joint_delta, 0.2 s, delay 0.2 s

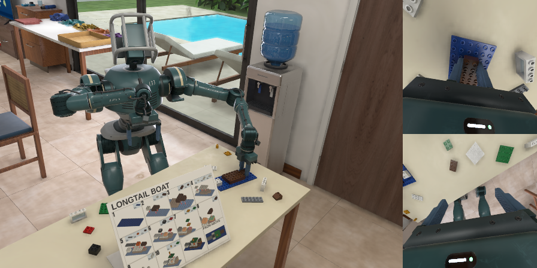R joints 105 29 -86 104 105 -98 76, 409 -78 268, 0 0 -100, 0 -100 0, 110. L joints 69 64 -83 85 82 -77 118, 473 411 28, 0 0 -100, 99 11 0, 30. Torso joints 323. Base. Camera 1630 -479 967, -78 43 -46, 45 89 6

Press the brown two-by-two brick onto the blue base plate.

R499498499496500500499500 L488492498486497514495482 B500500500
